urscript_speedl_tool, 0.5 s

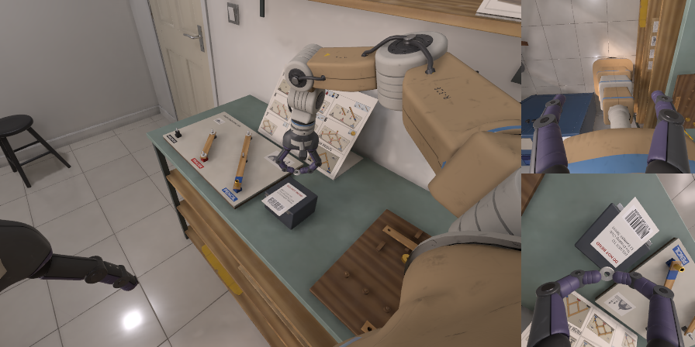R 104 500 552, 0 100 0, -100 0 10, 14, tips 0 -17 130, 0 14 131. L -210 289 87, 0 100 -1, 76 0 65, 126, tips 0 75 146, 0 -74 147. Base. Head -40 42. Camera 640, 0 67 74, 100 0 0

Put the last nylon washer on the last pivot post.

speedl(in_tool([-0.001, 0.000, 0.000, 0.00, 0.00, 0.00]), a=5) # right
rq_move(255) # right
set_thumb([0.000, 0.000, 0.000]) # right
set_index([0.000, 0.000, 0.000]) # right
speedl(in_tool([0.001, 0.000, 0.000, 0.00, 0.00, 0.00]), a=5) # left
rq_move(0) # left
set_thumb([0.000, 0.000, 0.000]) # left
set_index([0.000, 0.000, 0.000]) # left
set_base([0.196, 0.000, 0.002])
set_head([0.00, 0.00])
